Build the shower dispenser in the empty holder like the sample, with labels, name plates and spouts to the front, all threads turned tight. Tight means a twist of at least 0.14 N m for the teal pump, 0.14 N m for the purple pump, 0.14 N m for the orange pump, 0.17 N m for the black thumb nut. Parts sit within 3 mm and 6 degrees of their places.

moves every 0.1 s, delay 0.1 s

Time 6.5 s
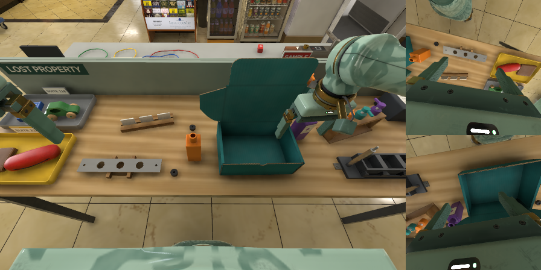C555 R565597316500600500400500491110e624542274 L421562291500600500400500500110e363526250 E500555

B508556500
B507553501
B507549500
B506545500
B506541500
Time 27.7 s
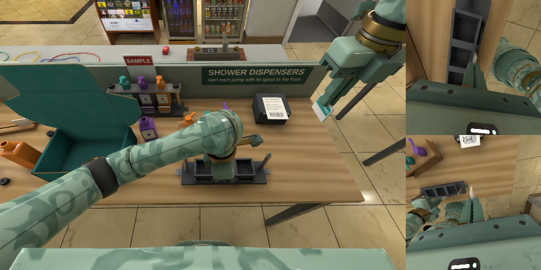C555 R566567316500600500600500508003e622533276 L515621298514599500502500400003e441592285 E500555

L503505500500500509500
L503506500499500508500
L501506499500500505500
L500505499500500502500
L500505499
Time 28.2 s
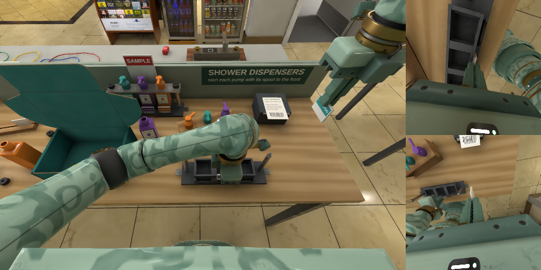C555 R566567316500600500600500508003e622533276 L516624298501600500501500400003e446589288 E500555

L500503500
L500501500
hold
hold
L500500499500500500515
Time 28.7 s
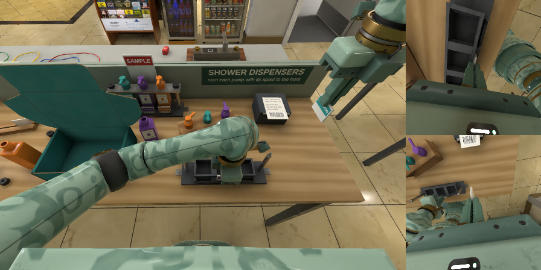C555 R566567316500600500600500508003e622533276 L516625298501600500502500400003e446589287 E500555

hold
hold
hold
hold
hold
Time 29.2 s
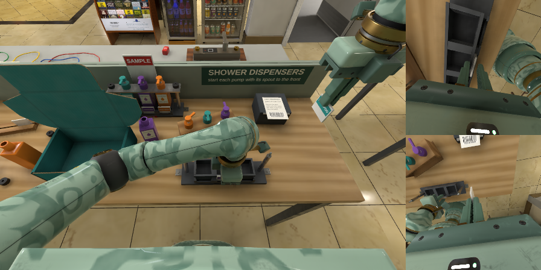C555 R566567316500600500600500508003e622533276 L516626298501600500502500400018e446590287 E500555

hold
hold
hold
L499487500
L499475500
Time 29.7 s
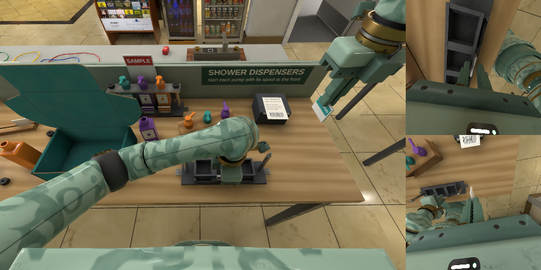C555 R566567316500600500600500508003e622533276 L516624298501600500502500400018e446588289 E500555

L500471500e498471523
L500473499e498471521
L499476500
L497479500500499500500
L488473503500494500500
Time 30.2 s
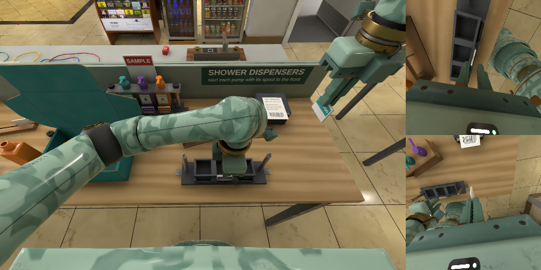C555 R566567316500600500600500508003e622534276 L515610298501600500502500400018e445575298 E500555

R498500499500499500500 L477466505500488500500
R490504497501494500500 L462468508500481500500
R479508494501487500500 L449473511499475500500
R466514490502478500500 L442477513499472501500e442472502
R455518488503471501500 L440480513499470501500e442476494
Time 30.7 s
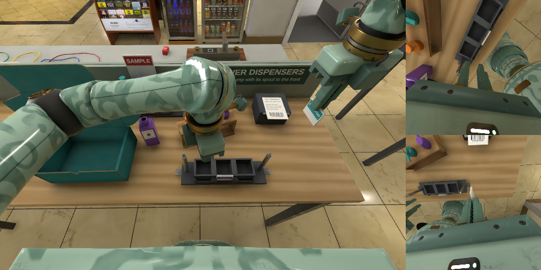C555 R557570314500600502596500527003e619537281 L494595303501600501538500407018e423558304 E500555

R449522486503466501500 L440482512499470501500
R445523484503464502500 L440481513500470501500
R444524483503464503500 L440481513500470501500
R444524484502464503500e456537524 L440482512499470501500
R444524484502464503500e451540520 L440482513499470501500
